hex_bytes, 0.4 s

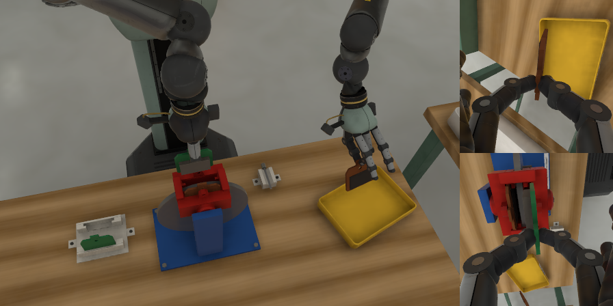R -71 699 499, -1 100 7, -23 -7 97, 0, tips 0 -8 144, 23 79 145, 0 7 146, -23 79 145. L 332 816 556, 24 85 -46, -37 52 77, 0, tips 0 10 144, 23 -77 145, 0 -5 146, -23 -80 144. Base. Camera 1078, 1 82 57, 100 -1 0

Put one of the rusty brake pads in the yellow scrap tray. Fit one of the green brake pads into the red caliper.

7897FF812800800800FFF8008008008008008008008008008008008004417E8ADC9477B377CFFF800800800800800800800800800800800800800800800
